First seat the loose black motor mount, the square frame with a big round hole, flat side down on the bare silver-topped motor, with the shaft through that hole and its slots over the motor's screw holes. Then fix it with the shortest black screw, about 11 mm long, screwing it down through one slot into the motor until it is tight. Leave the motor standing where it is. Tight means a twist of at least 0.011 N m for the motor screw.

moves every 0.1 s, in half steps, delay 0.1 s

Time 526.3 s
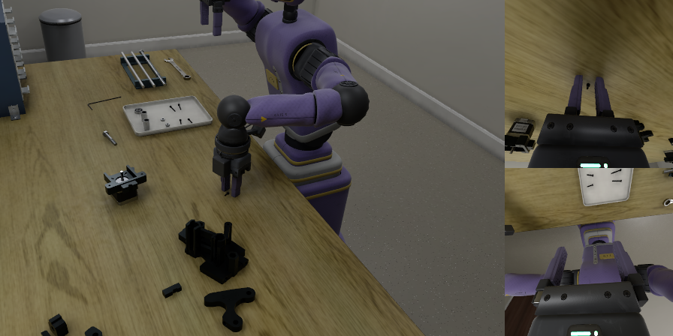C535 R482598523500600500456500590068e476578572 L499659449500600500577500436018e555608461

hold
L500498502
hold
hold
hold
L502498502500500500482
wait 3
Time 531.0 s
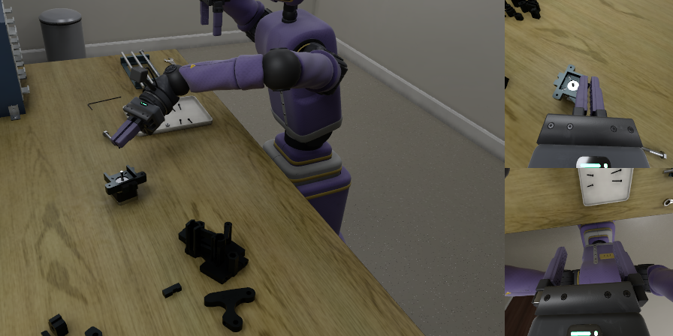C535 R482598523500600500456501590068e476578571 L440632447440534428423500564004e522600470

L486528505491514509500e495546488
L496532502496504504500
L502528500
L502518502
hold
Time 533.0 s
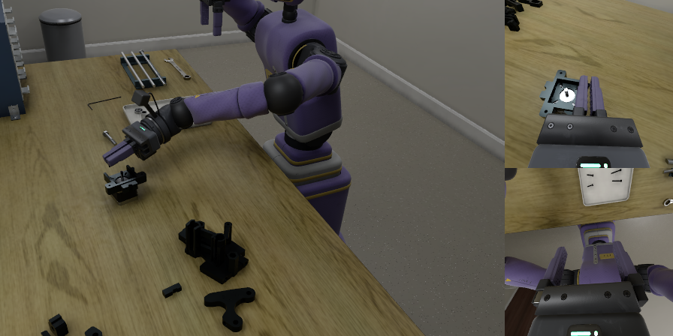C535 R482598523500600500456500590068e476578572 L439641441431525432429500571004e524609467

L509508485496502504500
L506510496496500504500
L502508502496500502500
hold
hold
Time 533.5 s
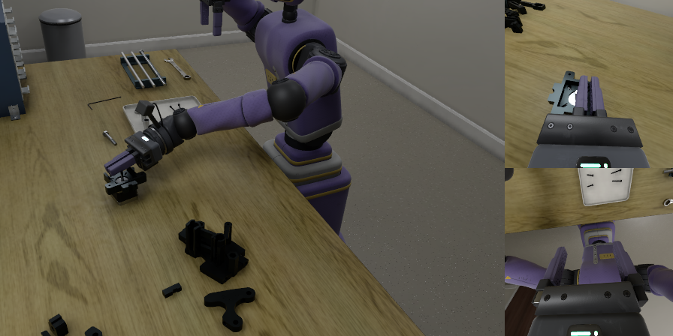C535 R482598523500600500456500590068e476578572 L440643439430521431430500571004e525611466

L502498504
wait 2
L502500502
hold
L502500504
L502500506
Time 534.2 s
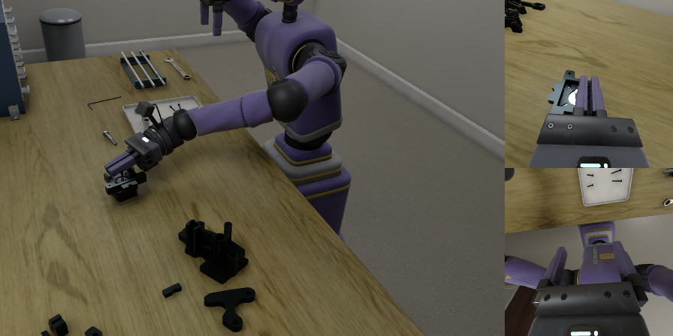C535 R482598523500600500456500590068e476578572 L440643439430521431430500571004e525611466

L502500506
L502502504
L502504502
L500504502
hold
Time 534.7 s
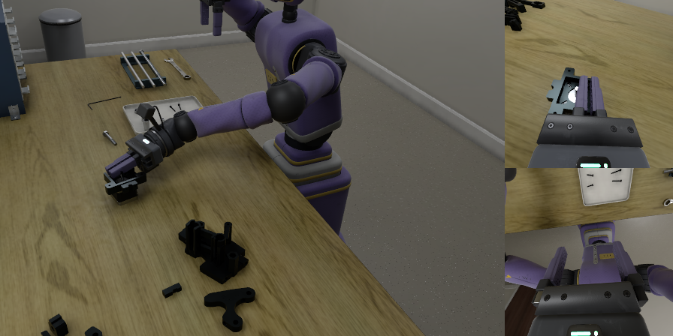C535 R482598523500600500456500590068e476578572 L440645439430521431430500571004e525612466

hold
hold
L502498502500500500507
L502498502502500498500
L502498502504500496500
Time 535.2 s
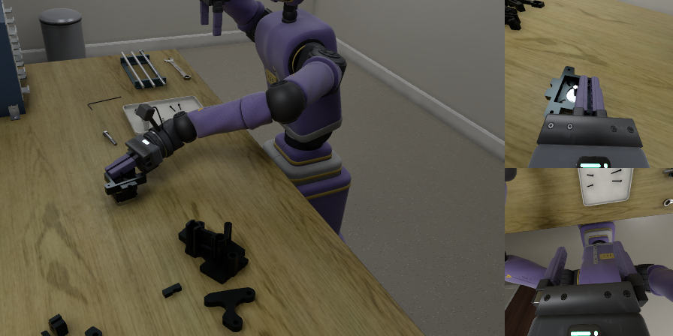C535 R482598523500600500456500590068e476578572 L440645439430522432430500572004e525612466

hold
hold
L502498502
hold
L502500502
hold
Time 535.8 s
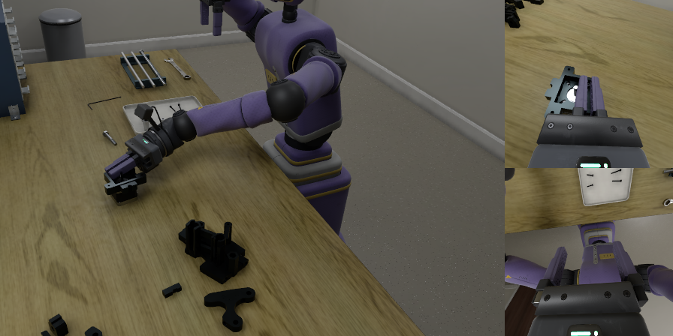C535 R482598523500600500456500590068e476578572 L440645439431524432430500572005e525612466

hold
L502498504500498500510
L502498504500498500505
L502496504500500500500
L502498502
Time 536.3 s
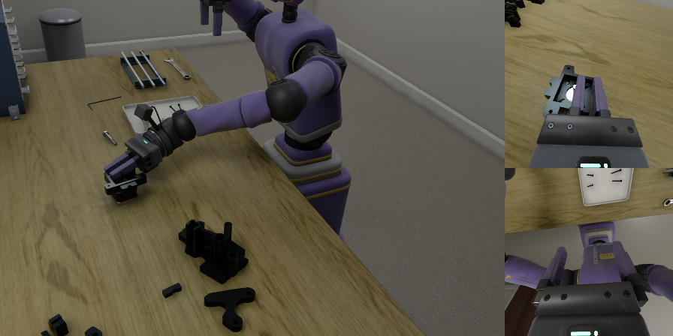C535 R482598523500600500456500590068e476578572 L440645440431524432430500571015e524612466

hold
hold
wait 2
L502492504
L502486506
L507474510
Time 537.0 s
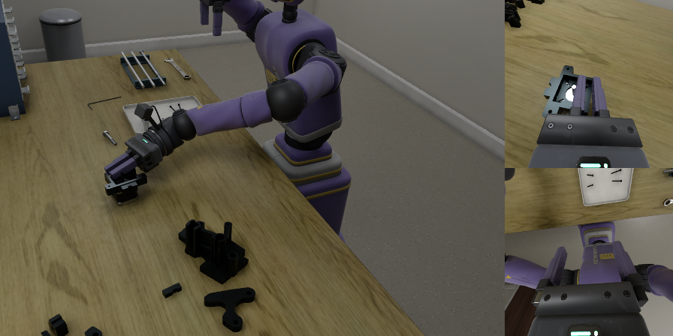C535 R482598523500600500456500590068e476578572 L440644440431524432430500571010e525611466

L509464511
L509464509
L506470506
L504480506
hold
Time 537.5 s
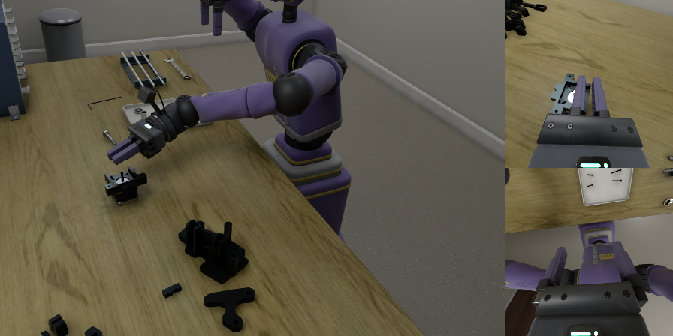C535 R482598523500600500456500590068e476578572 L441637441431524432430500571010e527607466

hold
hold
L502486502500500500540
L502476502500500500540e498488504
L502482504500500500540e492492505
L500494504500500500540e492496505
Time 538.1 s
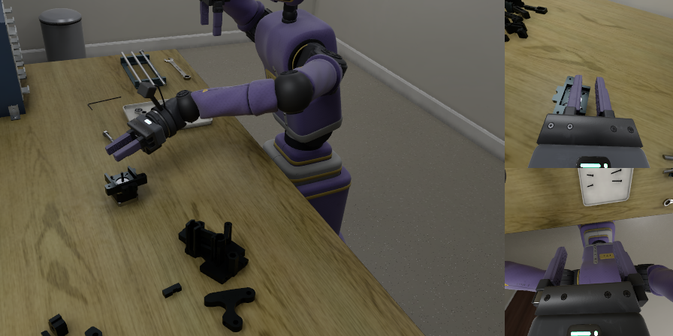C535 R482598523500600500456500590068e476578572 L441634441431524432430500571034e528605466

L500498502500500500527
hold
hold
hold
L500496504498502502500
L493488509498506504500
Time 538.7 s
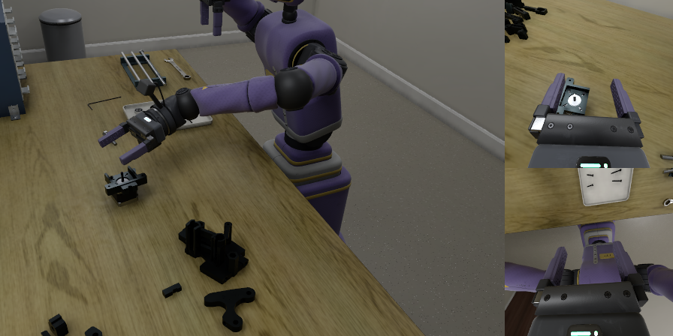C535 R482598523500600500456500590068e476578572 L441634441431525432430500571068e528605466

L477474516497514508500
L460460525493524514500
L446446536489534519500
L439434550485542521500
L436430564481550519500
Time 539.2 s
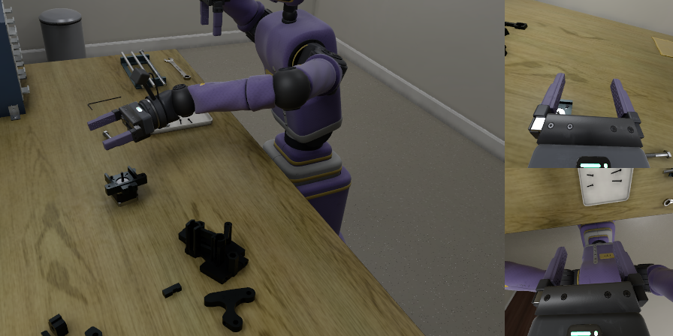C535 R482598523500600500456500590068e476578572 L431624447416511448447497585068e525605467

L441432576475558514500
L449442583470560506500e475504512
L459460585468560496500e471504514
L471484580465558482500
L484510563464550470500
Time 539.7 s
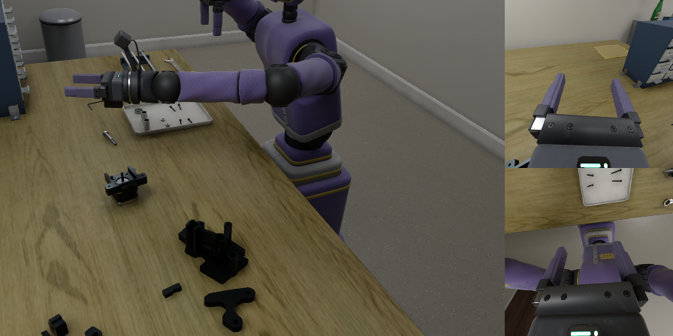C535 R482598523500600500456500590068e476578572 L417610466400499493493515599068e521605470

L499534540463538458500e471506516
L511554515463526448500e471514516
L523568484464512442500e471514516
Re496502496 L538574461470500436500e471512518
Re496500496 L553574448474490434500e471510520
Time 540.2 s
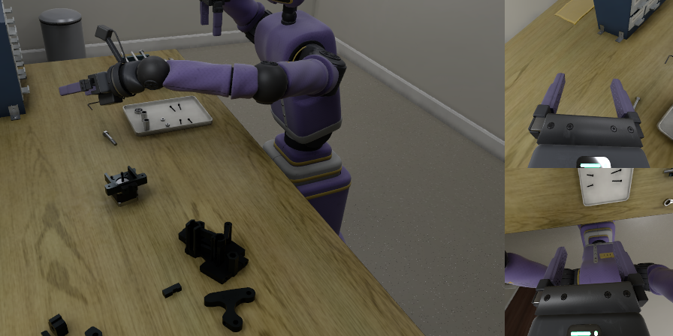C535 R482598522500600500456500590068e477577572 L417623471413547516537540584068e514606474

L564568440478480435500e473508522
Re498508494 L572556439482474439500e475508520
L577544445484472445500e475508518
L575534455489472451500e479504519
L566522468491474460500e479506519
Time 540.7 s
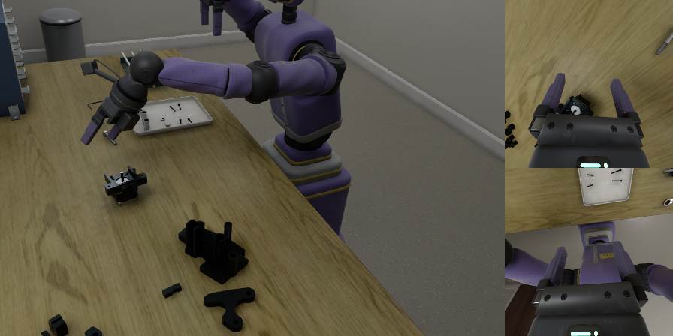C535 R482598523500600500456501590068e476577572 L433638455449585492541533585068e511607476

L555514480494480470500e483508513
Re496508494 L540510491497486478500e485504513
L522504499
hold
hold
